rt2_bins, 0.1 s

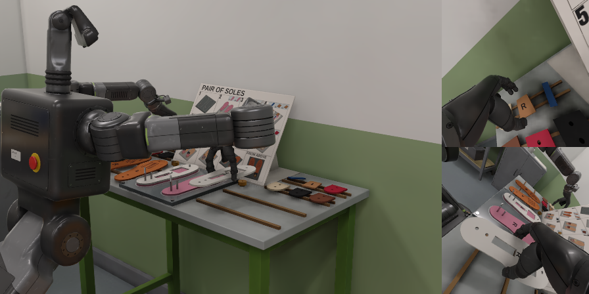R 445 -192 79, -1 -1 -100, 0 100 -1, 74, tips 15 2 125, 24 90 125, 6 92 125, -10 42 56, -22 41 51. L 703 343 57, 0 0 -100, -100 -5 0, 64, tips 15 -8 124, 24 -86 125, 6 -87 125, -10 -41 66, -22 -39 60. Base. Camera -690 -1274 582, 70 67 -26, 69 -72 -1

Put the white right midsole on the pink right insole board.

0 130 147 130 128 128 128 97 128 128 128 128 128 128 128 128 128 128 128 128 128 128 128 128 128 128 128 128 128 85 128 128 128 128 128 128 128 128 128 128 128 128 128 128 128 128 128 128
